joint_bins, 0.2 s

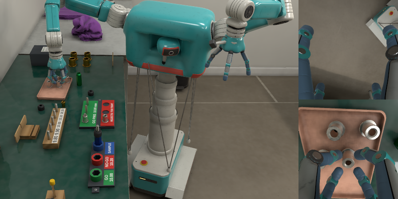R joints 92 100 -107 118 95 -64 -33, 364 -457 39, 0 -1 -100, 41 91 0, 30, tips 0 -22 123, 22 0 123, 0 22 123, -21 0 123. L joints 127 72 -102 84 -58 98 -56, 479 328 321, 0 0 -100, 0 -100 0, 126, tips 0 73 123, 73 0 123, 0 -73 123, -73 0 123. Torso joints 344. Base. Camera 1538 348 820, -81 -23 -54, -31 95 5

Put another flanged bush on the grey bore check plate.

125 125 127 127 126 132 129 60 128 128 128 128 128 128 128 128 128 128 128 128 128 128 128 128 128 128 128 255 128 128 128 128 128 128 128 128 128 128 128 128 128 128 128 128
